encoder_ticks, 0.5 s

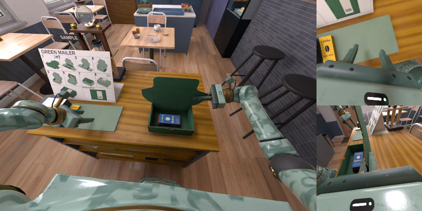R joints 36 31 -20 82 137 -93 -53, 516 -143 951, 4 97 -24, 99 -2 10, 2. L joints 47 98 -71 132 58 -41 39, 386 392 898, 52 -12 -85, -43 -89 -14, 62. Torso joints 319. Base. Head 6 53. Camera 147 8 1347, 60 6 -80, 10 -100 0
2460,2397,1822,2983,3608,989,1441,2,2580,3160,1237,3548,2710,1576,2491,62,319,0,0,2048,2112,2647

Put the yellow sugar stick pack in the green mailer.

2459,2397,1821,2979,3609,987,1440,0,2616,3249,1099,3402,2540,1837,2616,62,319,0,0,2048,2112,2647
